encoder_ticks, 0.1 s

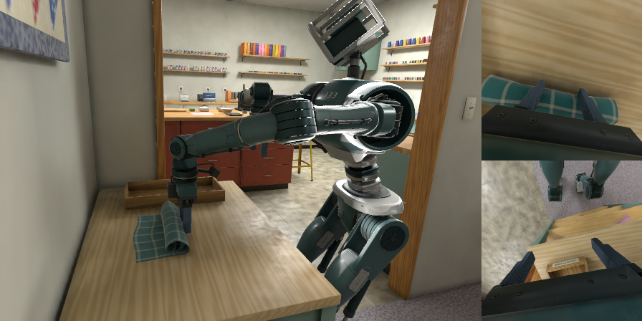R joints 89 37 -78 130 -83 99 -96, 308 -103 1005, -1 0 -100, -17 99 0, 110. L joints 92 31 -111 74 -83 72 -128, 553 205 869, 0 1 -100, -18 98 1, 64. Torso joints 391. Base. Camera 503 987 1245, -12 -96 -25, -99 11 4
3057,2469,1157,3531,1100,3173,957,110,3095,2406,788,2889,1102,2869,587,64,391,0,0,2048

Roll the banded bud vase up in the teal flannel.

3057,2469,1157,3531,1100,3173,957,110,3107,2400,791,2875,1083,2862,586,64,391,0,0,2048
